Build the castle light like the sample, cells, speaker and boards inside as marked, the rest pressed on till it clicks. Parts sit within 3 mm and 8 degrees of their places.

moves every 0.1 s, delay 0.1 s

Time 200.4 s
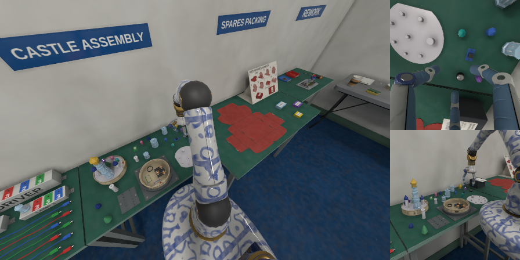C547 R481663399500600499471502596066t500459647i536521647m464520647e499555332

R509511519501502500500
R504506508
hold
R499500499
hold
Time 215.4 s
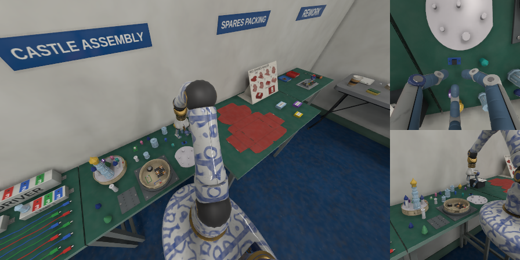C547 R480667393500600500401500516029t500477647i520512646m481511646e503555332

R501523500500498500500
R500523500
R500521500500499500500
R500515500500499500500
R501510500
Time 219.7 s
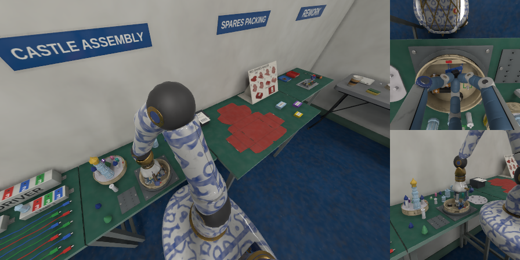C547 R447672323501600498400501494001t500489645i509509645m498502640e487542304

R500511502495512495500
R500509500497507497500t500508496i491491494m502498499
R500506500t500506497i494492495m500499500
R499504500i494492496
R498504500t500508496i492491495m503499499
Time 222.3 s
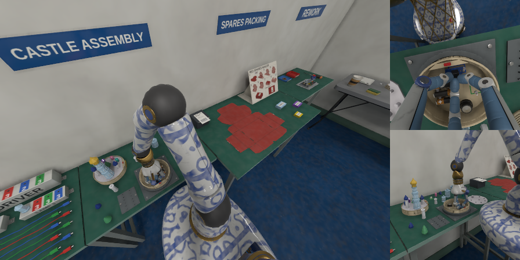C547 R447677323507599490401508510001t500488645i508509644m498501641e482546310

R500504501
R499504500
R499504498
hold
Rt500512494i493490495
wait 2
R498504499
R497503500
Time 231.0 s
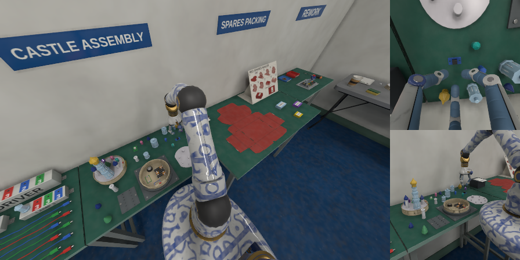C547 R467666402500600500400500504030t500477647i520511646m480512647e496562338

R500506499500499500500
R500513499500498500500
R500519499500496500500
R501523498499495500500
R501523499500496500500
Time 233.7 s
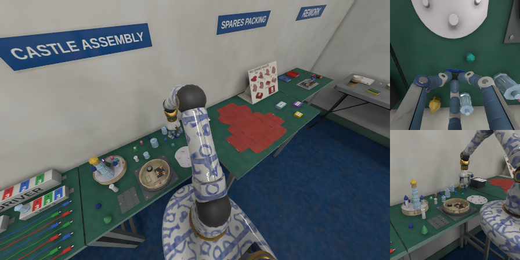C547 R465669393500600500400500495006t500485646i510508645m495503643e496560336

R486488446t500511495i489488493m508497496
R486491445499499500500t500512494i488487491m508497495
R486494445
R486497444499499499500
R486500444
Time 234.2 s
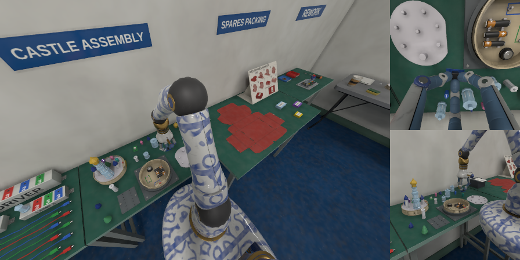C547 R457663363500600501400500494005t500486646i511508646m496502642e495546317

R486502445499498500500
R486504445i489486491m507497496
R486506446
R487510450
R489514457499499500500
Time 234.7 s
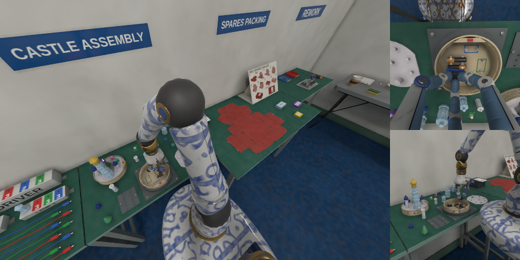C547 R449666333500600501400500492005t500486646i511507646m496502642e493540303

R493515472
R496514485t500510495i492487493m504499498
R498509494t500509496i493488494m502500499
Rm501501499
R500500500500500500500
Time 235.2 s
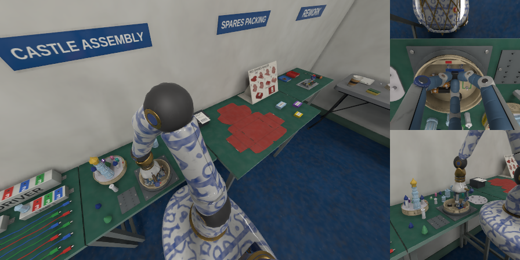C547 R446672322500600500400500491006t500485646i512507646m496503643e487541302

hold
hold
R500504501497499498500
R500508501494498496500
R499510501493498495500t500510495i491488493m502499499
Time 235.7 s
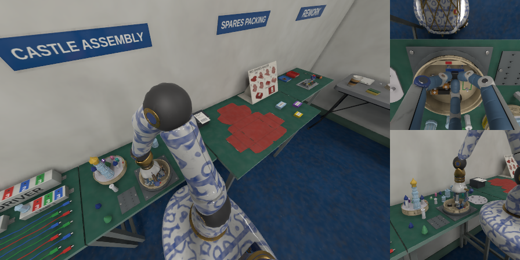C547 R446674322502600497401502490007t500485646i512507646m496503642e486542303

R499509500494498496500
R500508500t501511494i490487492m503498499
R500506500
R499503500
R498501501t501511495
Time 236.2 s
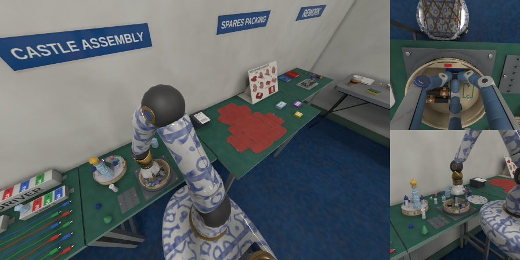C547 R446678322507599490401506487006t500485646i512507646m496503642e482546310

R499500500
R500500498
R501500498
R502500499
R503501500t501510495i489486492
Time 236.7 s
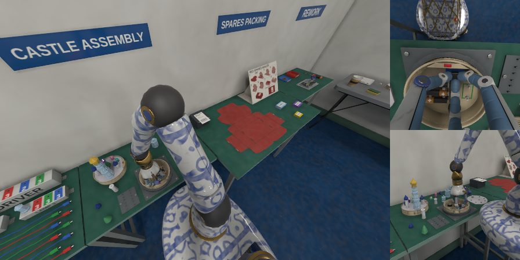C547 R446678321507599491401505487006t500486646i512507646m496503642e482547310

R503501501t501512494i488485490m504497497
R501501502t501511494i489485491
R500501502t501511495
R500501501t501511495m503497498
R500501500
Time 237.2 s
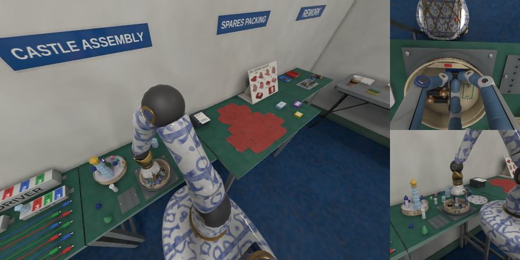C547 R446678322507599491401505487006t500486646i512507646m496503642e482547310

hold
R500501500
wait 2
Rt501506497i494493496m501499499
Rt500501500i499500500m501500500
Rt500499500i501500500m499500500
R500501500t500498500i502500500m498501500
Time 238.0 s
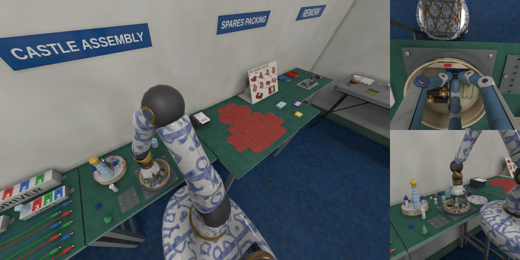C547 R446678322507599491401505487007t500486646i512508646m496504643e482547310

Rt500497500i503500500m498501500
Rt500496500i503501500m497501500
Rt500495500i505502500m497502500
Rt500494501i505502501
Ri506502501
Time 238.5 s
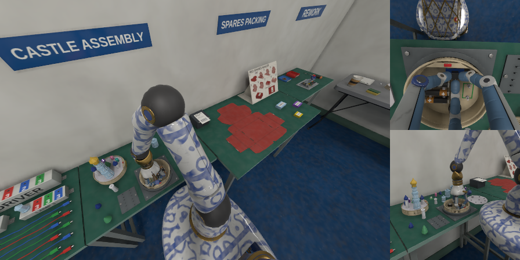C547 R446678322507599491401505487011t500484645i513509645m493505642e482547310

Rt500494502
Ri506502502
Rt500502500
R499500500
Ri506502503
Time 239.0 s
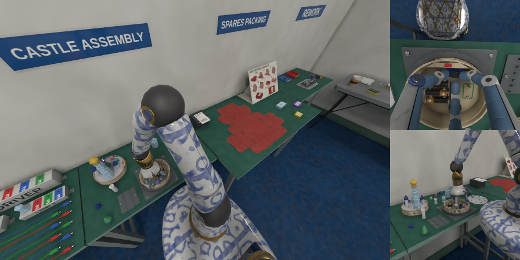C547 R446678322507599491401505487016t500479646i515509644m492506642e482547310

R499499501i506502503
hold
R500499500
R500498499i502501501
R500498500i501500501
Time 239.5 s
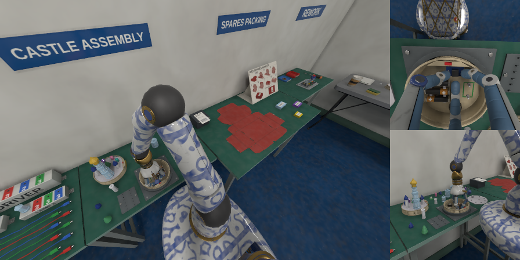C547 R446678322507599491401505487018t500481646i520511647m492506642e482546310

hold
Ri498499499m499500500
Ri497499498m495502502
Rt500499501m493503503
R499495501t500497501i500501500m491504504
R497488503
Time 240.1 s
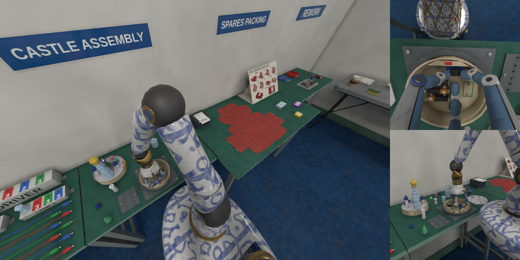C547 R446677322507599491401505487021t500480646i518510646m487508645e482546310

R491482511500498500500m496502501
R481480523501496501500
R472482533501495502500m499501500
R466486538501494502500
R465490540502493502500
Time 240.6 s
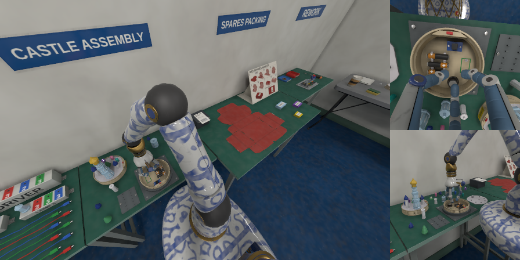C547 R436668334506600492402504481027t500478647i519511647m482510646e483546311

R464492541503492502500
R464494541503492503500
R463496541502492503500
R464498541502492503500
R463500541503492503500
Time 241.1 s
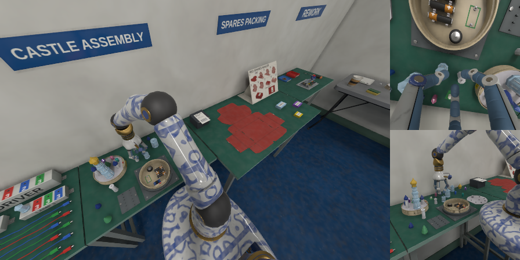C547 R416664357503600496406501467027t500478647i519511647m482511646e475558322

R465501539503493502500
R468502535503494502500
R474504529503496502500m499500500
R482506520502498501500
R490505511501499501500
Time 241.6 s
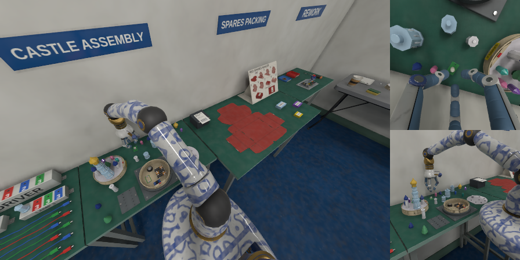C547 R399665376501600499410501457027t500478647i519511647m481511646e463577331

hold
R499500501
hold
R500500500
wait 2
R501506501
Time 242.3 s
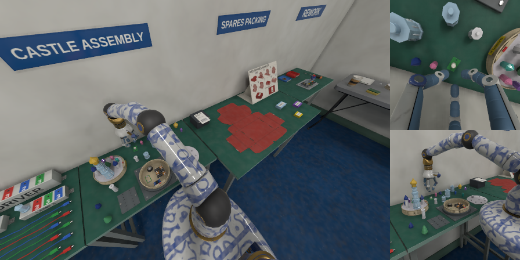C547 R398666378500600500410500456028t500478647i519511647m481511646e461581332

R502513502
R502520502
R501523501500501500500
R501524500
R500521500
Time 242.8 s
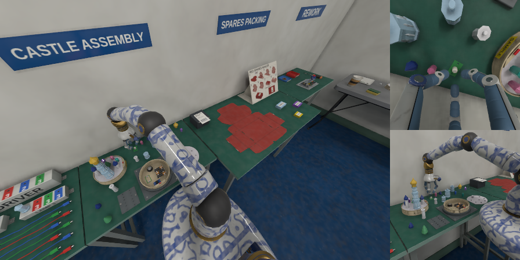C547 R398674378500600500410500457028t500478647i519511647m481511646e461585333

R500515500
R500510501
R501505500
hold
R500500500
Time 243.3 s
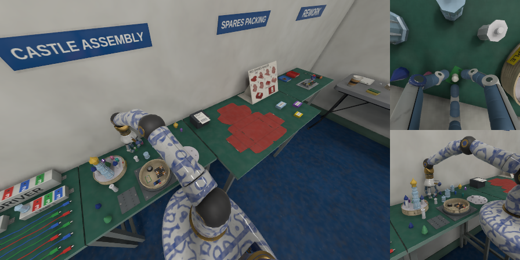C547 R398682378500600500410500457028t500478647i519511647m481511646e460588334

hold
hold
hold
Rt500505500i495497500m504498500
hold
Rt500505500i495497500m504498500
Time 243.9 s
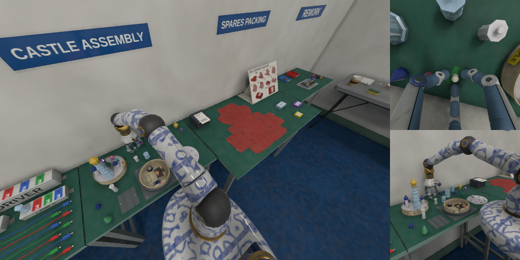C547 R398682378500600500410500457024t500480647i517510647m482510646e459589334

Rt500505500i495497500m504498500
Rt500505500i495497500m504498500
Rt500505500i495497499m504498500
Rt500504500m504498500
Rt500503498i495497497m503498498
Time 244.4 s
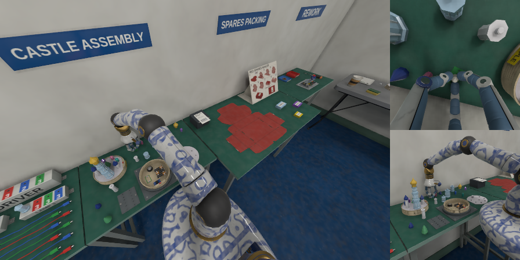C547 R398682378500600500410500457011t500487647i511506647m487508647e459589334

Rt500508495i488493493m510494494
Rt500513492i482490488m517490489
R501494499t500515492i481489487m518490488
R502484498
R507474489500499500500
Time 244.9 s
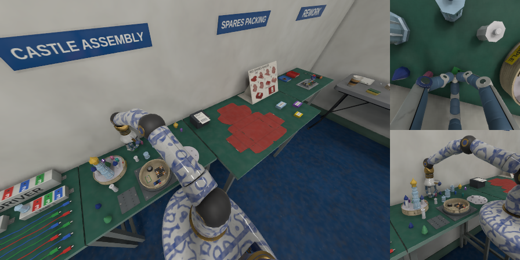C547 R399680378500600500410500457008t500489646i510505646m488507646e460588334

R516467476500497500500i482490488
R524468464500496500500
R530476456500496500500
R533484451499495500500
R534490449499495499500
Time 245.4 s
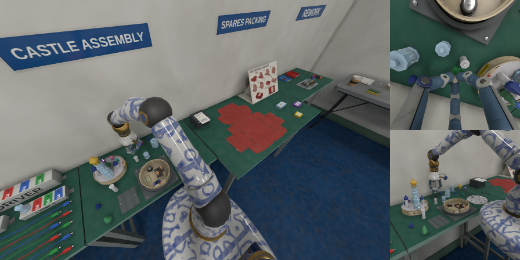C547 R410666361499600501412500452008t500489646i510506646m488507646e470565326

R534496448499495499500
R534501448499495499500
R533506451499495499500
R530512455499496499500
R524516464499497499500
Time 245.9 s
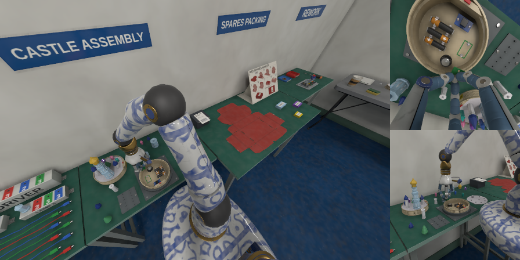C547 R428666334499600501417500444008t500489646i510506646m488507646e482547311

R514517478
R506513490499499500500
R502506497
hold
hold
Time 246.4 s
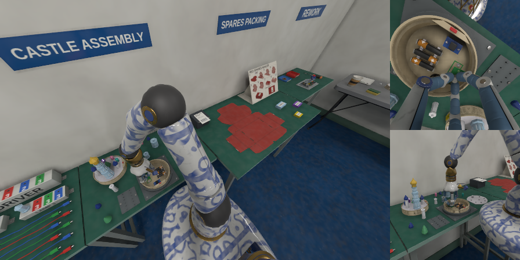C547 R433672325499600500419499442008t500489646i510506646m488507646e482546308

R500500500
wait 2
R501504500500501500500
R501508499500502500500
R501510499
R501509500500502500500
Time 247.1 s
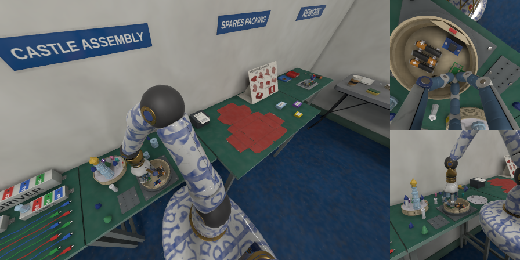C547 R434674325499600500418499443008t500489646i510506646m488507646e481546309

R501507500
R500505500
R499503501
R498501501
R499500500
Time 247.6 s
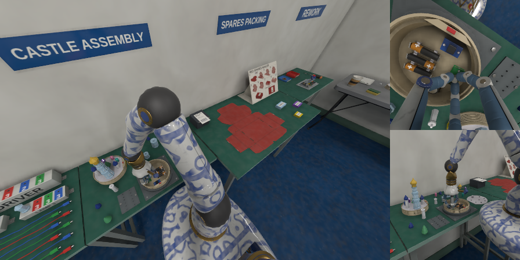C547 R434678325499600500417499444008t500489646i510506646m488507646e479548310

R500500498
R501500498
R502500499
R502500500
R502500501t500511494i485492491m515491491
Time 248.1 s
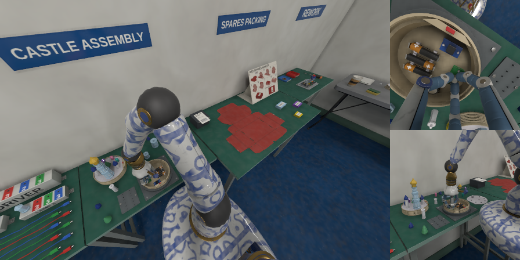C547 R434678324499600500417499444008t500489646i510506646m488507646e479548310

R501500502t500509496i487494494m513492493
R500500502
R499500500i487494493
R499500499
hold
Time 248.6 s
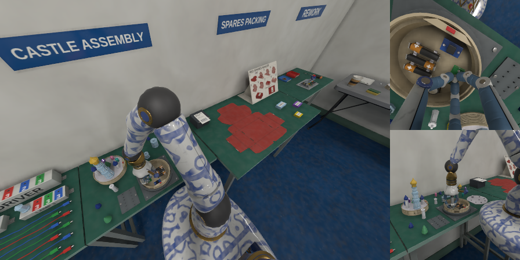C547 R434678325499600500417499444008t500488646i510506647m488507646e479548310

hold
Rt500505498i493497497m507496497
Rt500501500i499500500m501500500
Rt500499500i501500500m499500500
Rt500498500i501501500m499501500
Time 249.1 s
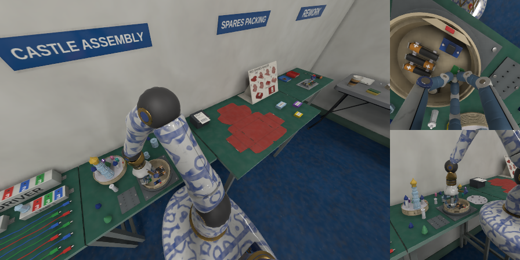C547 R434678325499600500417499444010t500487647i511506647m487507647e479548310

Rt500498499i502501499m498501499
Rt500497499i502502499m498501499
Rt500494500i506504500m495503500
Rm496502500
Rm498501500
